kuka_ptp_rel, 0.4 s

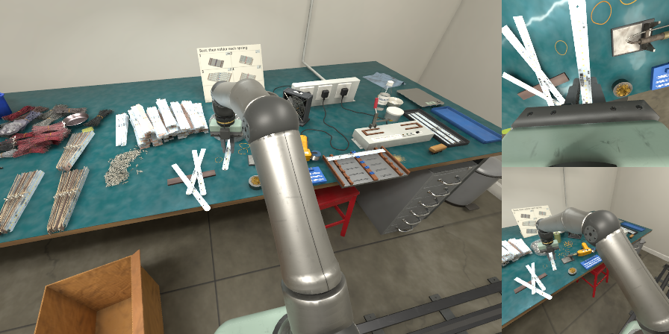R joints -6 43 3 68 -2 70 23, 663 89 107, -3 0 -100, -24 -97 1, 20. Torso joints 375. Base. Camera 13 133 641, 70 -14 -70, -20 -98 0

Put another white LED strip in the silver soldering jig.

PTP_REL {A1 7.08, A2 -3.63, A3 -4.37, A4 6.62, A5 2.42, A6 -3.44, A7 3.77}
GRIP(0.0)
